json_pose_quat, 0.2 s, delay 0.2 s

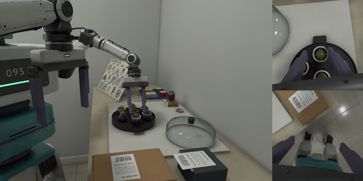R 302 41 257, 0 0 -100, 0 -100 0, 128. L 286 460 109, 29 -29 -91, -71 -70 0, 59. Base. Camera 707 -259 455, -49 82 -28, 85 52 2
{"right": {"position": [0.302, 0.041, 0.257], "rotation": [0.000, -1.000, 0.000, 0.000], "gripper": 0.128}, "left": {"position": [0.286, 0.460, 0.109], "rotation": [0.081, 0.901, -0.377, 0.197], "gripper": 0.059}, "base": [0.000, 0.000, 0.000]}

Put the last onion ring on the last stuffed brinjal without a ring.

{"left": {"position": [0.315, 0.544, 0.122], "rotation": [0.054, 0.951, -0.248, 0.178]}}
